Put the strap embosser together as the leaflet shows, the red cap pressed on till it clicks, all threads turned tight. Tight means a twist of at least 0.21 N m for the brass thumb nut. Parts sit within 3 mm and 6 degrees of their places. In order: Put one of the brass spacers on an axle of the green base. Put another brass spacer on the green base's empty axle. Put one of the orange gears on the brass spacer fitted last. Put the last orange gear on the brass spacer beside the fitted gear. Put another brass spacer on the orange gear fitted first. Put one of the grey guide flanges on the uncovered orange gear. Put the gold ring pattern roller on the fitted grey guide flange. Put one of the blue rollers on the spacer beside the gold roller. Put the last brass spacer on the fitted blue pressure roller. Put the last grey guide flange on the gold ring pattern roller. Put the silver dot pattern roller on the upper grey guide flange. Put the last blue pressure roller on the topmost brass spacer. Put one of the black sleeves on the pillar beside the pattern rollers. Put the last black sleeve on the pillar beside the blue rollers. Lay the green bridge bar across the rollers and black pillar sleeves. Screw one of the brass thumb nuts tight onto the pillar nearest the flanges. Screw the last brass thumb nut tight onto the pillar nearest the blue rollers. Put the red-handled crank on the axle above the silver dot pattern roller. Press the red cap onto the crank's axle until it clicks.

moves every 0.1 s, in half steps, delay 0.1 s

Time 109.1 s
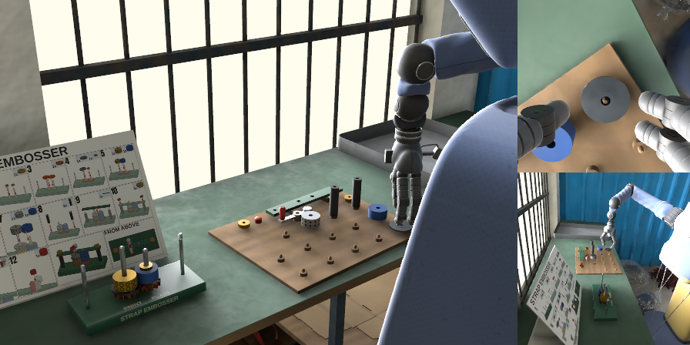C523 R585674595500600500501500400062t500457676i515542678m485542678e689564600

R501520496
R503542495
R501544496
R499532496
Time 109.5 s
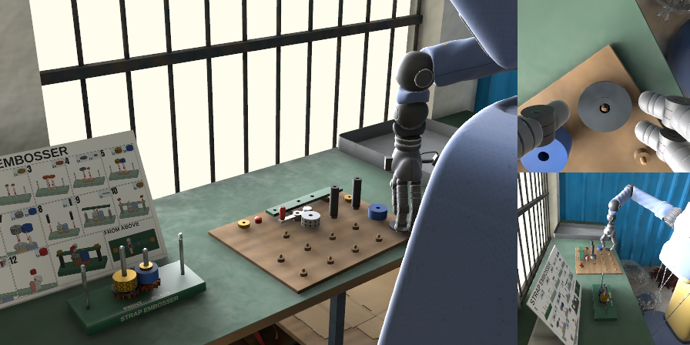C523 R586681595500600500501500400062t500457676i515542678m485542678e688567601

R499514496
hold
hold
hold
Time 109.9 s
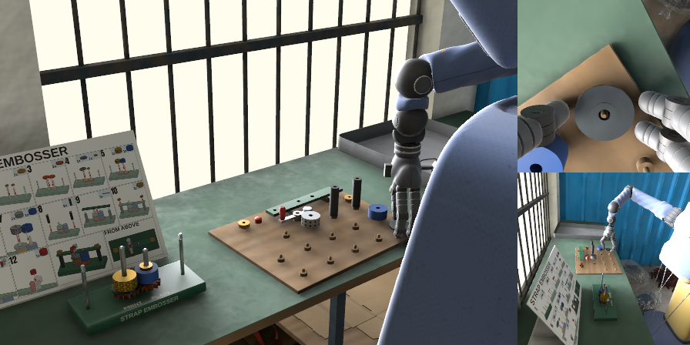C523 R585682594500600500501500400062t500457676i515542678m485542678e688568601

Rt500505500i500495500m500495500
R500498498
hold
Rt500505500i500495500m500495500
Rt500505500i500495500m500495500
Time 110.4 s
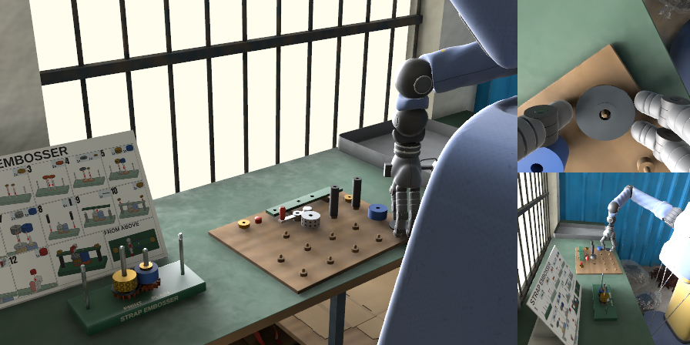C523 R585682594500600500501500400052t500461676i515536678m485536678e688568601

Rt500505500i500495500m500495500
Rt500501500i500499500m500495500
Rt500502500i500499500m500499500
Rt500505499i500497499m500498499
R502498498t500507499i500495499m500497499
R502488498
R499474496m500496499
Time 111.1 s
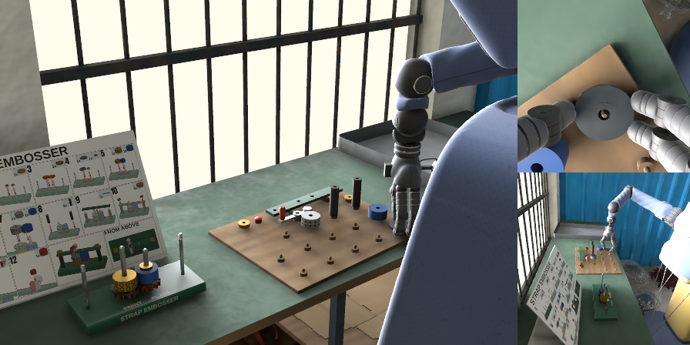C523 R586682594500600500501500400048t500463677i515534678m485534678e689568601

R489456494i500495499e499480496
R475446486500498500500e486470500
R440452470500494500500e442454514
R407464453500490500500e397444526
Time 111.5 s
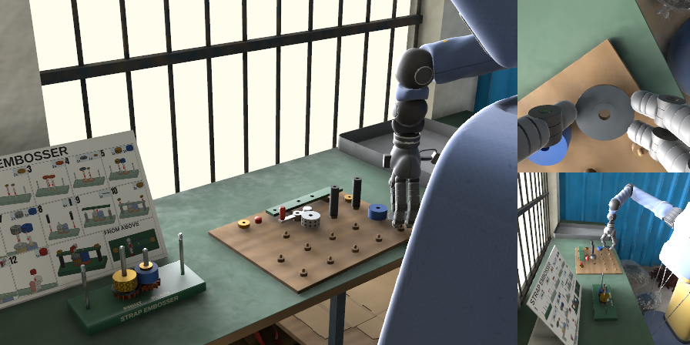C523 R582674593500600500502500400048t500463677i515534678m485534678e683561602

R384472443500486500500e371444531
R382476441500486500500e366450525
R384476441500486500500e367456519
R382474441498486502500e370462511
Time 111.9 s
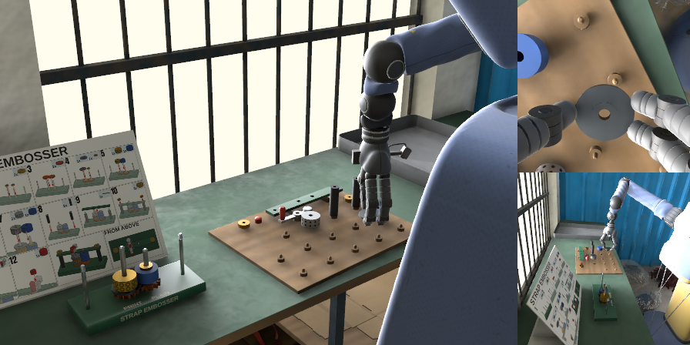C523 R555668580501600501513501401048t500463677i515534678m485534678e653548607

R383476443498486502500e375468506
R383476443498486502500e372472498
R382476441500488502500e373474492
R382476441500488502500e376478485
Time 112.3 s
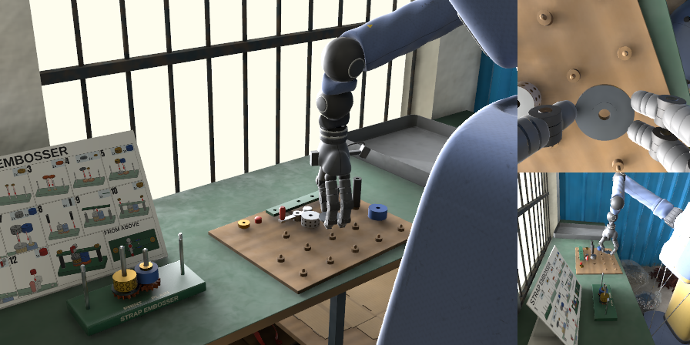C523 R533664570501600500521500402048t500463677i515534678m485534678e623540607

R382476441498486502500e379482481
R382476441498486502500e380484474
R382476441498486502500e383486470
R382476441500486502500e384488463
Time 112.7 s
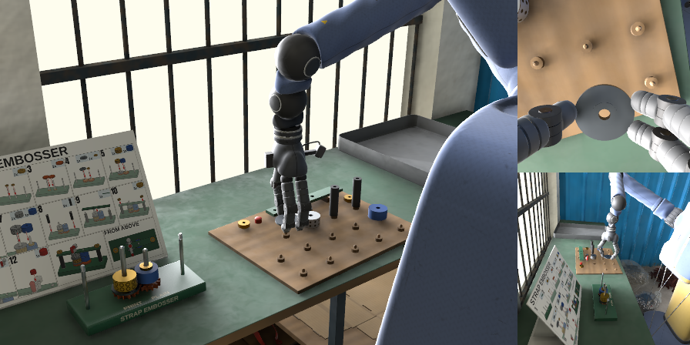C523 R508659558501600500531500405048t500463677i515534678m485534678e596535601

R380476442500486502500e387490459
R382476441500486502500e393492456
R384476441500488502500e396494451
R384476443500488502500e397494445
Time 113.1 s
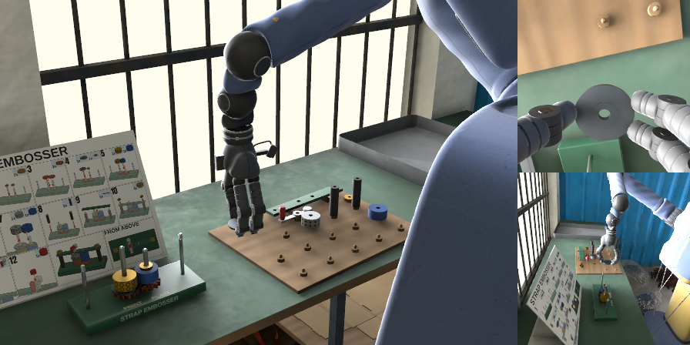C523 R480654544501600500541500409048t500463677i515534678m485534678e572532590

R383478443500486502500e398496441
R380476442500486502500e401496434
R382476441500486502500e402500430
R384476441500486502500e406500425
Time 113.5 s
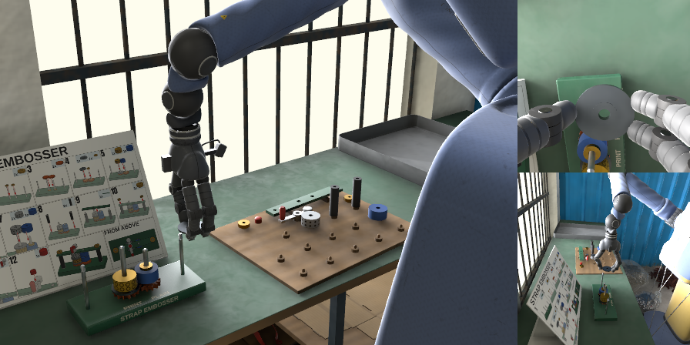C523 R458650534501600500549500413048t500463677i515534678m485534678e550531575

R387476445500488502500e411502422
R396482449500488502500e420506425
R426500462500492502500e440514448
R459514477501496504500
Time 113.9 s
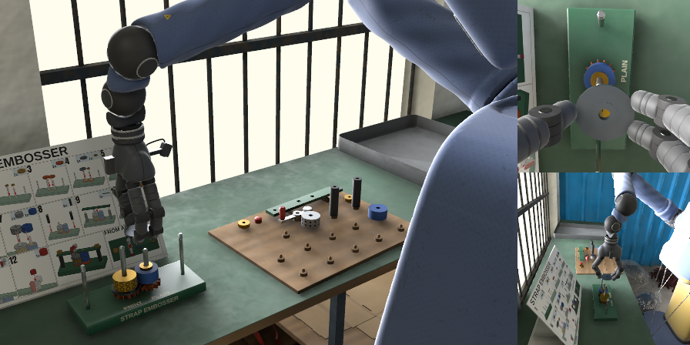C523 R434647523501600500557499418048t500463677i515534678m485534678e533531560

R484514491501498504500
R498504498
hold
hold
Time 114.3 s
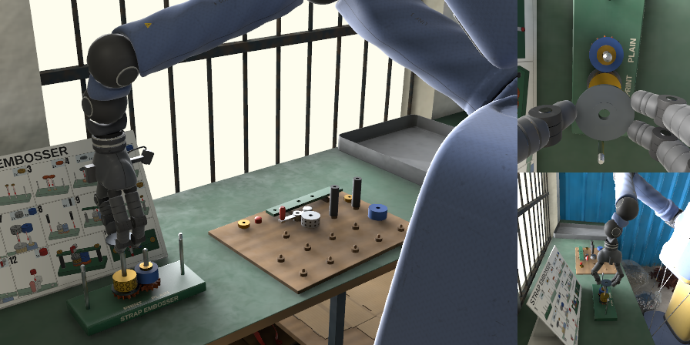C523 R432649521500600500558500419048t500463677i515534678m485534678e531532559

hold
R500498498
R502498498
hold
R502498498
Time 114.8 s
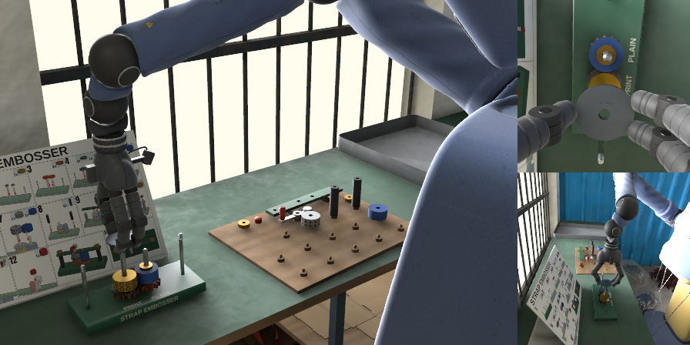C523 R432649521500600500558500418048t500463677i515534678m485534678e531533559

hold
hold
R502512498
R501526496
R501536496
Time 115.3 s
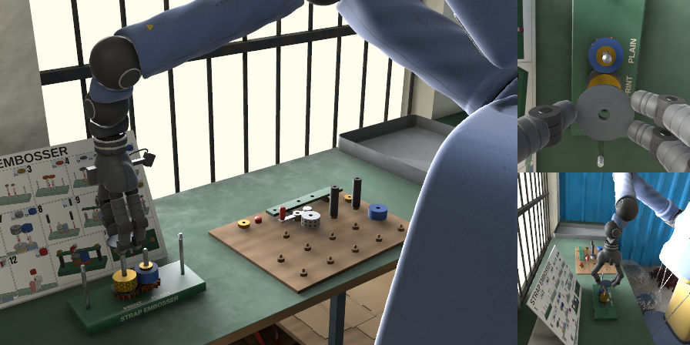C523 R432653521500600500558500418048t500463677i515534678m485534678e531534560

R499540496
R502554498
R502564498
R502554498
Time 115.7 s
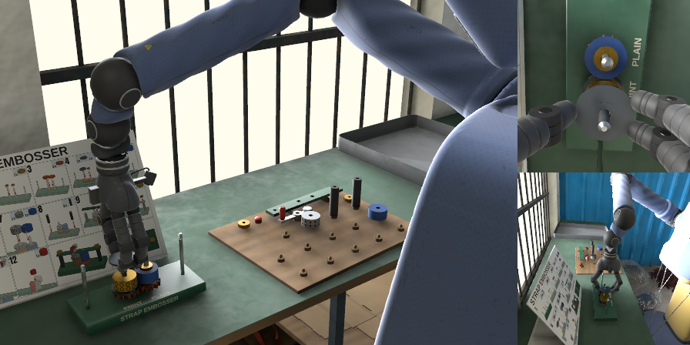C523 R432664521500600500558500418048t500463677i515534678m485534678e528542562

R500536498e488522500
R502514498
R501502496
hold
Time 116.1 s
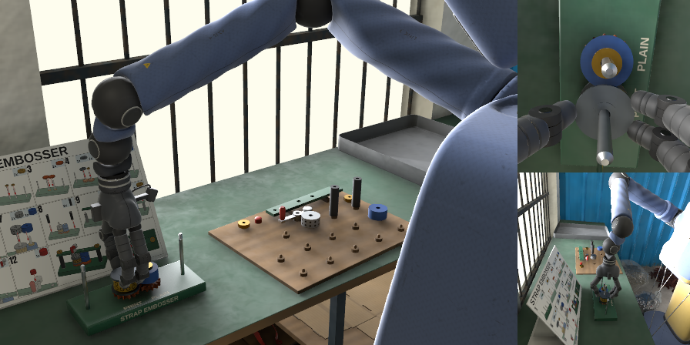C523 R432669521500600500558500418048t500463677i515534678m485534678e527544562

hold
Rt500505499i500497500m500497500
R500494498t500502500i500499500m500499500
R500478498t500499500i500501500m500501500
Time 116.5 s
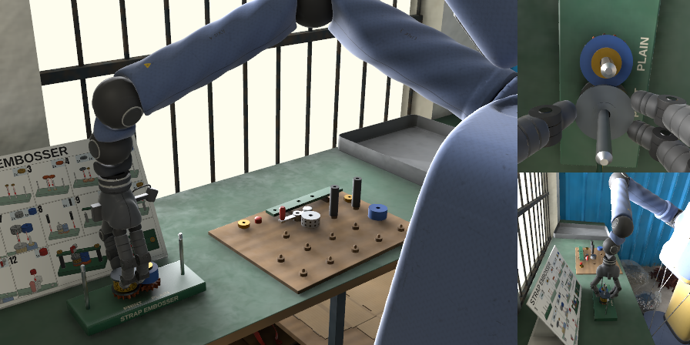C523 R432668521500600500558500418049t500463677i515534678m485534678e527544562

R500456498t500498500i500502500m500502500
R502424498t500496500i500503500m500503500
R509404503500502500500t500496500i500505500m500505500
R540428530500512498500
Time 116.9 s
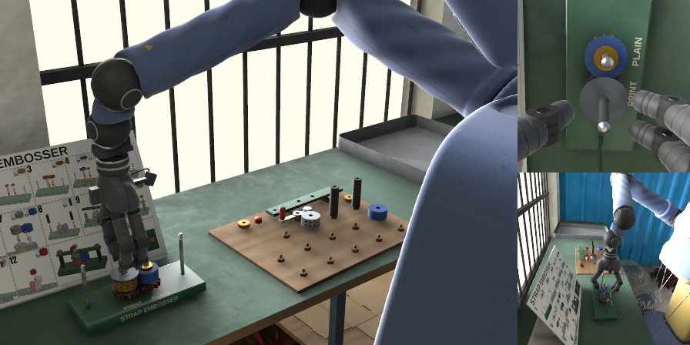C523 R433652522499600500557501418056t500459677i515538678m485538678e531536561

R575468556500522498500e567480555
R597500577500528498500e582496577
R604510581500530500500m500501500e590508584
R605516579500530498500e594516583
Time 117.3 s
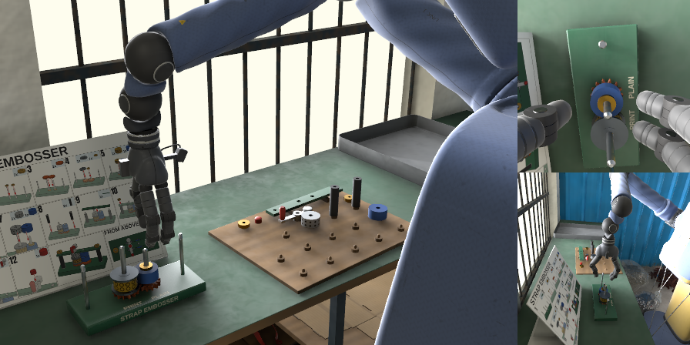C523 R454653538499600500539500408059t500459677i515540678m485540678e548534576

R603516577500530498500e592516575
R601514576500530498500e593516569
R601514576500530498500e598516564
R603516577502530498500e602520559
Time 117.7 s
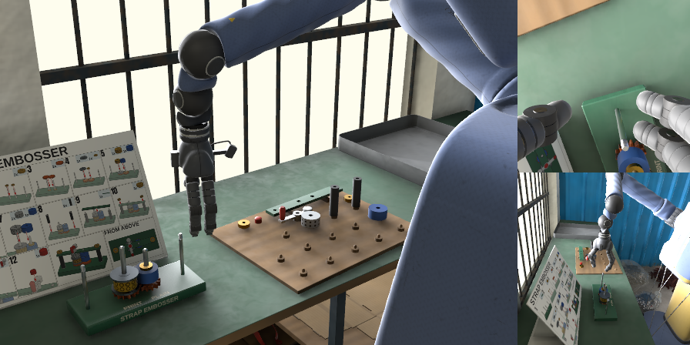C523 R475656555499600500517500401059t500458677i515540678m485540678e570536592

R603516577502530498500e603520553
R603516577500530498500e608520550
R603514577500530498500e611520546
R603514577502530498500e608522538
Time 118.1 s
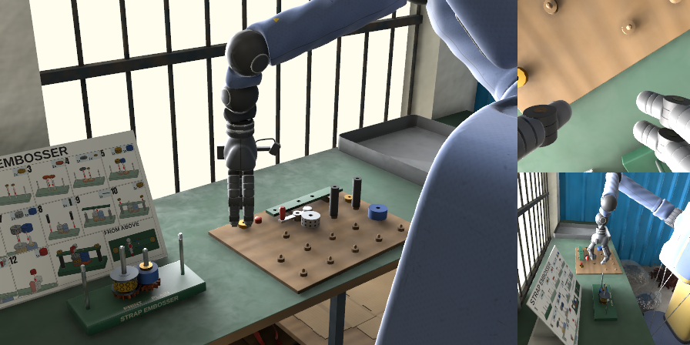C523 R498660573499600500495500400059t500458677i515540678m485540678e594540602

R601514578502530498500e609524534
R601514578500530498500e613526529
R601514578500528498500e612526523
R598514574502528498500e609526518
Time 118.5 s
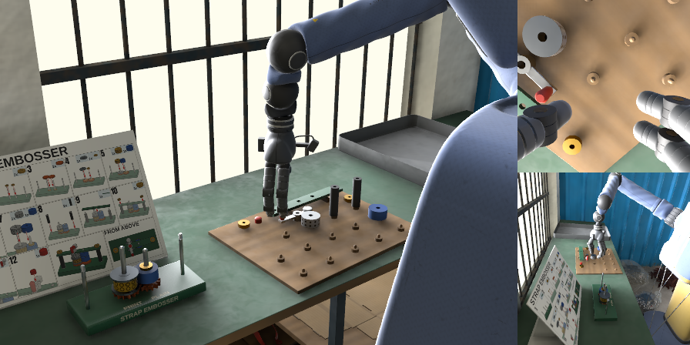C523 R519664590499600499474499404059t500458677i515540678m485540678e618545609

R591516567502526498500e595528512
R563522546502520498500e565528509
R535528524502510500500e530526507
R512520508502504500500
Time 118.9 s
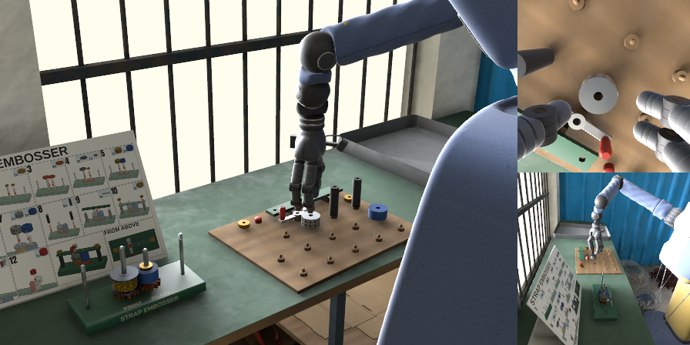C523 R531669599499600500462500407059t500458677i515540678m485540678e633550610

hold
hold
hold
hold
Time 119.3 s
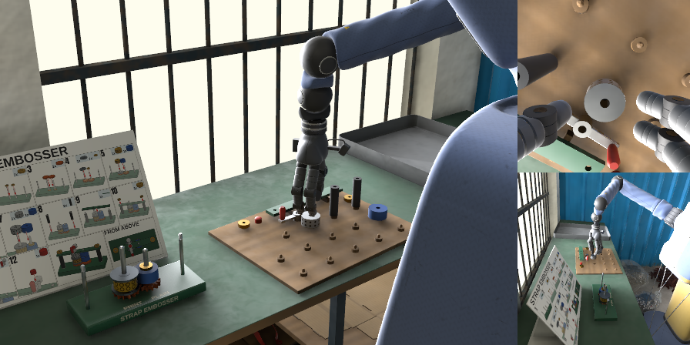C523 R531670599500600500462500408059t500458677i515540678m485540678e634551611

hold
R498496498
hold
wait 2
R499522496t500502500i500499500m500499500
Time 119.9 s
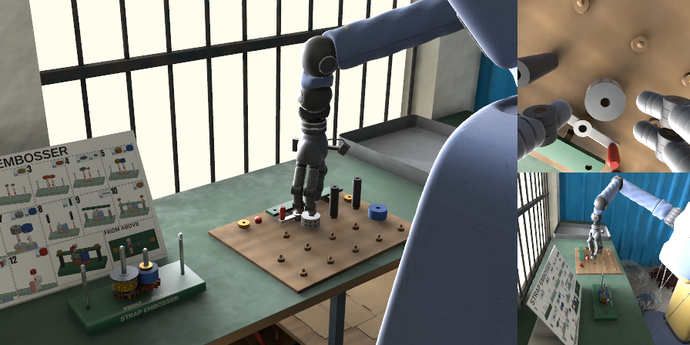C523 R531669599500600500462500408059t500458677i515540678m485540678e634550611

R499544496t500505499i500496500m500497500
R500548498t500502500i500499500m500499500
R502536498t500504499i500496499m500497499
R501518496t500500501i500499500m500499500
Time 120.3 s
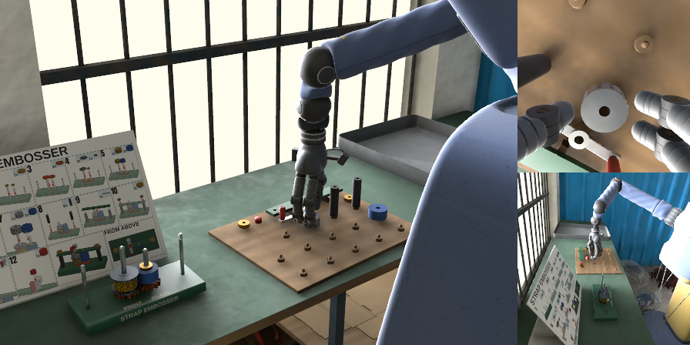C523 R531678599500600500462500408054t500461676i515538678m485538678e632556612

Rt500500501
Rt500499500
hold
Rt500505499i500496500m500496500
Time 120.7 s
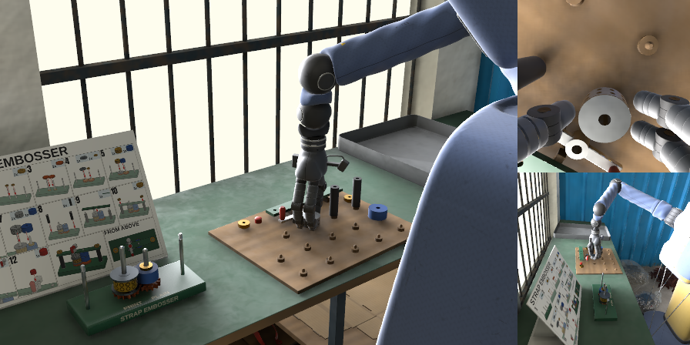C523 R531679599500600500462500408053t500462677i515537678m485537678e632556613

Rt500505500i500495500
Ri500495500m500495500
Rt500504500i500495500m500495500
Rt500505500i500495500m500496500
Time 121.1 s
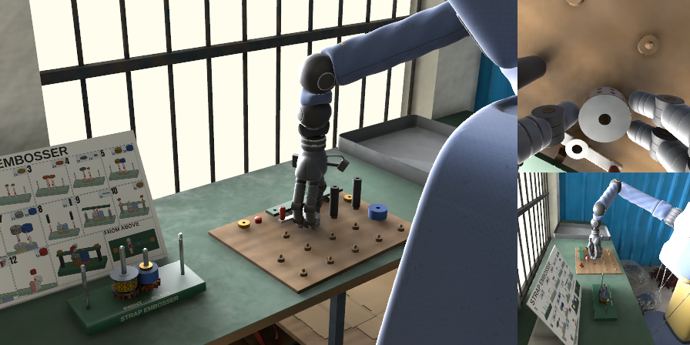C523 R531680599500600500462500408042t500467677i515531678m485532678e632556613

Rt500501500i500495500m500496500
Rt500499500i500499500m500496500
R500498498t500503499i500498499m500499500
Rt500508498i500495499m500497499
Rt500513497i500492498m500494498
R500494498t500513497i500491498m500492498
R500484498i500490498m500492498e499488496
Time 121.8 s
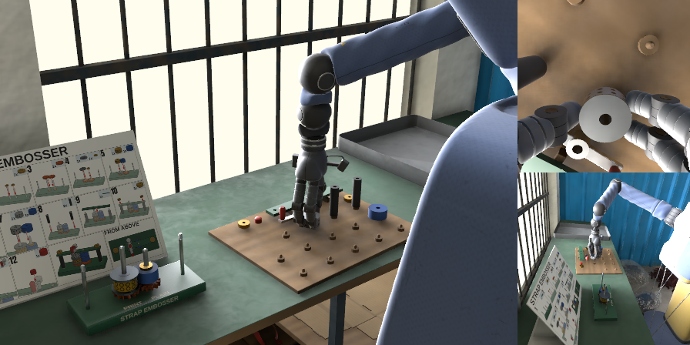C523 R531679599500600500462500408037t500470676i515529678m485530678e632556613

R497470496i500490497m500491498e501482494
R492448489500498500500
R480432481500494500500
R450432460500486500500
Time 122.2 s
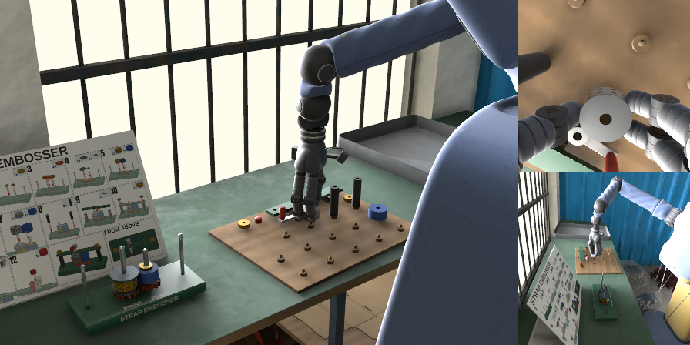C523 R528669597499600500465500406037t500469677i515529678m485529678e632551611

R422446438500478498500e416462486
R403458423500472498500e393464482
R399468420500470500500e391472480
R400472418500470500500e390478477
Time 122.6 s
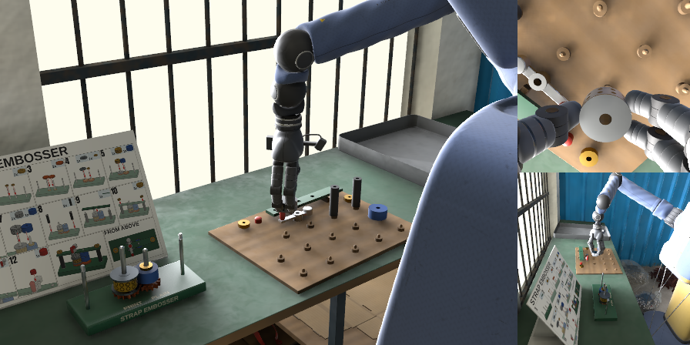C523 R508661581500600500484500401037t500470677i515528678m485529678e611543607

R400472418500470500500e392478472
R400472418500472502500e397480467
R401472420500472502500e398482463
R398470418498470502500e395484457
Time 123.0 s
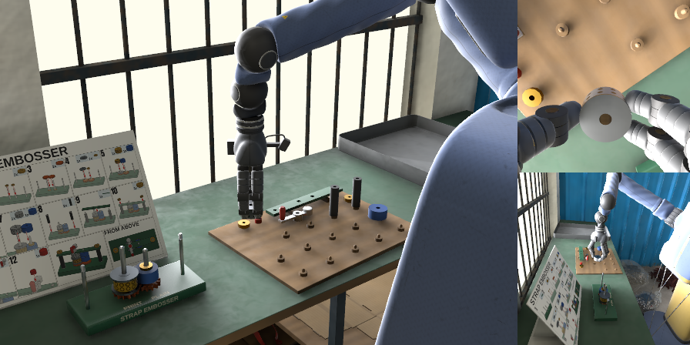C523 R487656565500600500506500400037t500470677i515529678m485529678e587537599

R398472418498470500500e398484453
R398472418500470500500e397486447
R401472420500470502500e403488442
R400472418500470502500e406486437
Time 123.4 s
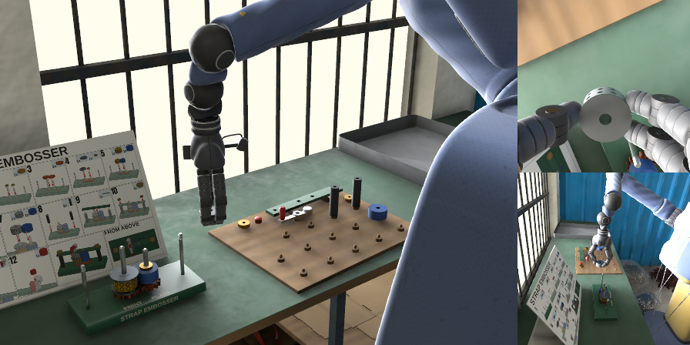C523 R468652550501600500525500403037t500470677i515528678m485529678e565533587

R400472418500472502500e407488433
R398472418500470502500e406490427
R401472420500470502500e411490422
R405474421500472502500e415492419
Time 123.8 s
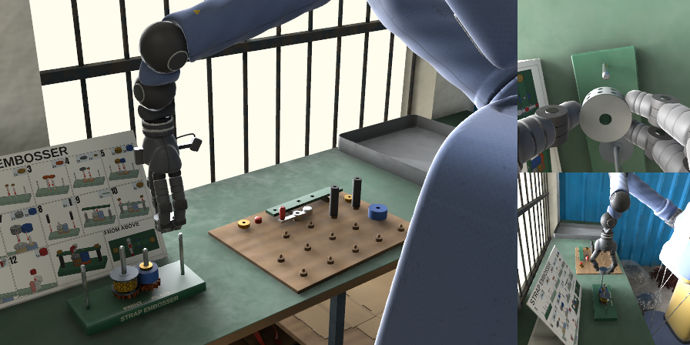C523 R444646531501600500548500412037t500470677i515529678m485529678e545530571

R412478428500476502500e423496422
R436496448500482502500
R464512470500488502500
R488512488
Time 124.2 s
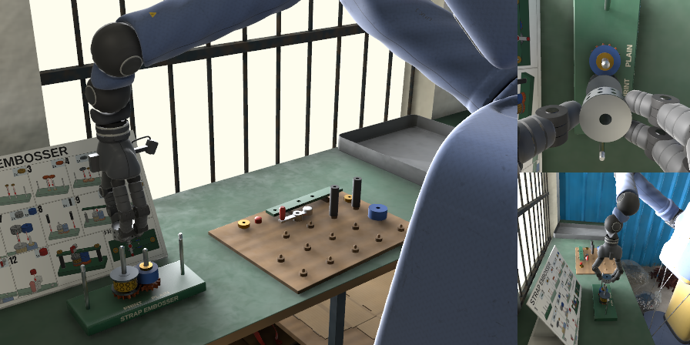C523 R432646522501600501558500418037t500470677i515528678m485529678e532530558

R498502498
hold
R502496498
hold
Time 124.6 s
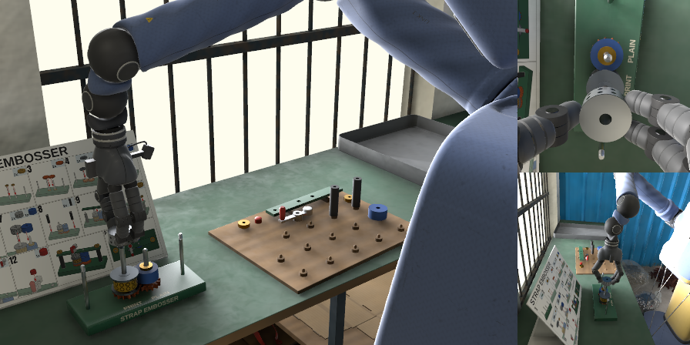C523 R432647522500600500558500419037t500470677i515528678m485529678e532531558

hold
R502496498
hold
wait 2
R502512498
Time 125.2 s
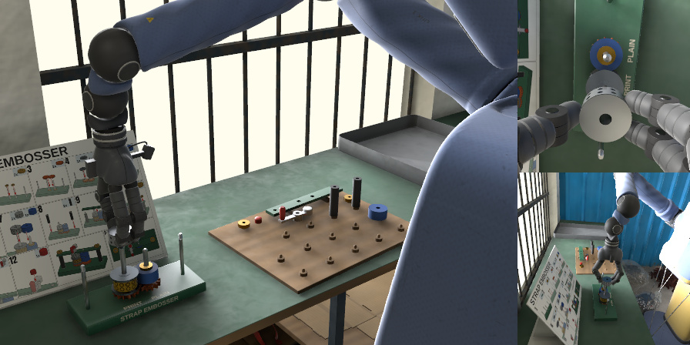C523 R432647522500600500558500419037t500470677i515528678m485529678e532531559

R501526496
R501532496
R500534498
R502546498
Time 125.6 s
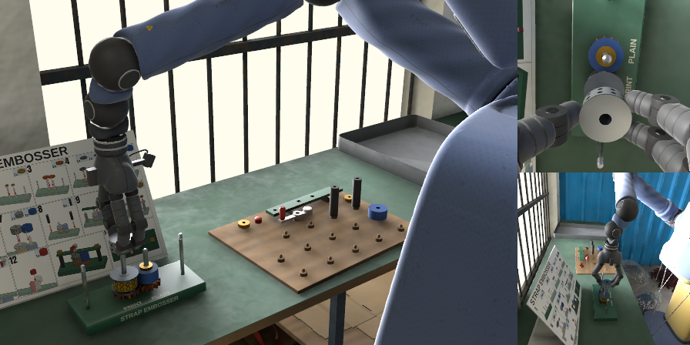C523 R432653521500600500558500419037t500469677i515528678m485529678e530535560

R502556498
R502548498
R502532498e490520502
R501514496
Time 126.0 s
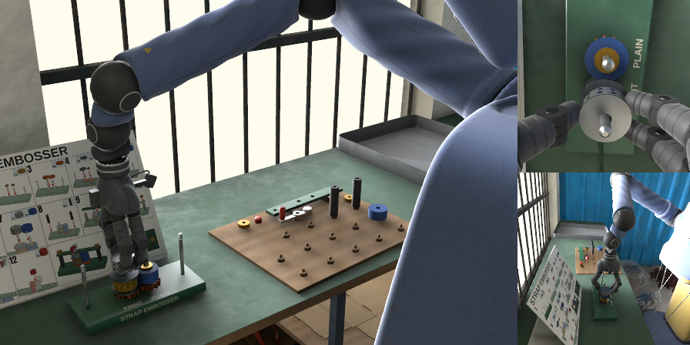C523 R432664522500600500558500418037t500469677i515528678m485529678e528541561

hold
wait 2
R502498498t500506498i500495499m500496499
R502496498t500499500i500500501m500499500
R502480498t500499500i500502500m500502500
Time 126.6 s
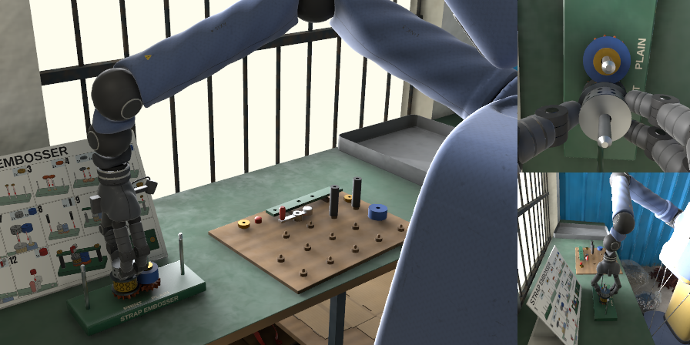C523 R432665521500600500558501419038t500469677i515528678m485529678e528541561

R502458498t500498500i500503500m500503500
R507428503t500497500i500504500m500504500
R520416511500502500500t500494500i500507500m500506500
R556442533500506500500e557464535
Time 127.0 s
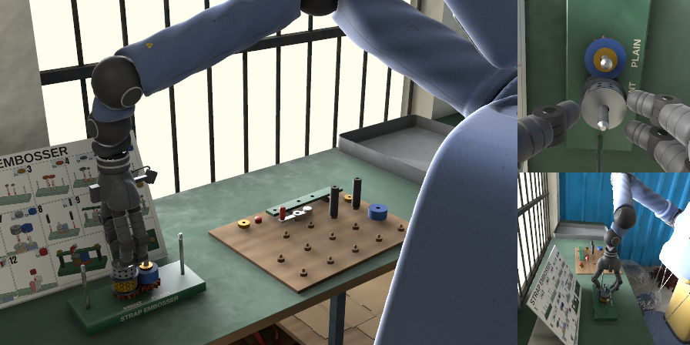C523 R433654522499600501558501418044t500465677i515532678m485533678e533534562

R593482555500510498500e576482566
R612506570500512498500m500502500e589498582
R612510570498512498500e595502581
R611508566500512498500
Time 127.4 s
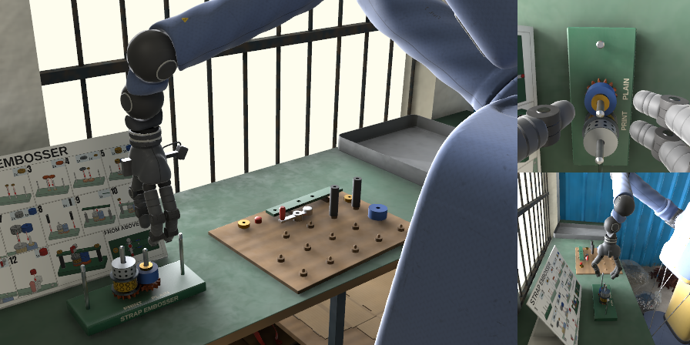C523 R452651534499600500552501415053t500461677i515537678m485537678e552531577

R611506564500512498500
R611506564500510498500e600506564
R611508566500512498500e603504557
R611506566500512498500e609506552
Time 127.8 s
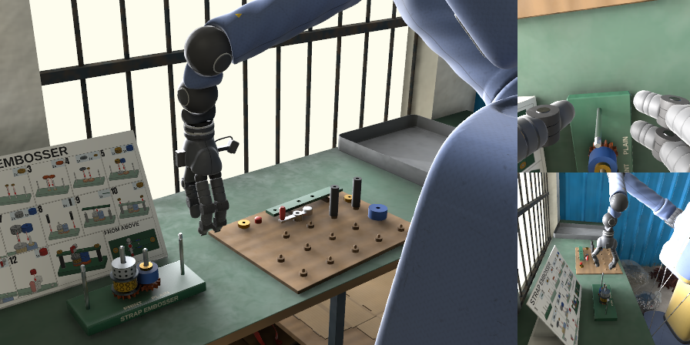C523 R479653550499600500544500410053t500461677i515537678m485537678e574531591

R611506566500512498500e612512549
R611506566502512498500e613512543
R611508566502512498500e614514539
R609506564500510498500e617516532
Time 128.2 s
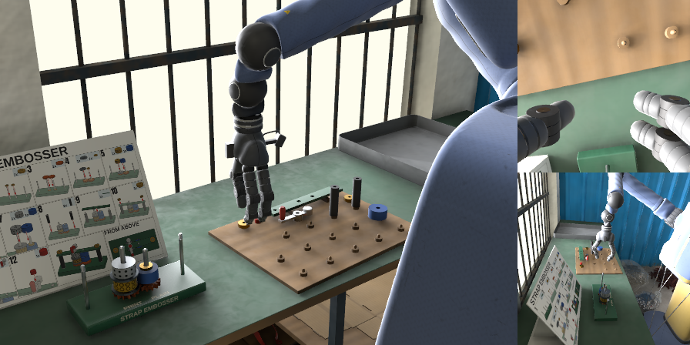C523 R502655565499600500535501406053t500461677i515537678m485537678e599533601

R611506564500510498500e621518528
R611506564500512498500e624520523
R609506564502512498500e621524517
R609506566502512498500e622526511
